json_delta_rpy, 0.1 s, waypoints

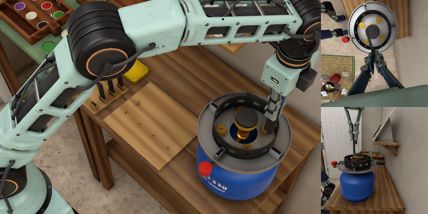R 550 -268 385, 0 1 -100, 100 4 0, 4. Camera -5 -518 1214, 38 43 -82, 73 -68 -2

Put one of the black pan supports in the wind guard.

{"arm": {"position": {"x": 11.7, "y": -31.4, "z": -40.0}, "rotation": {"roll": -2.0, "pitch": -0.4, "yaw": -2.8}, "grip": 0.00}}
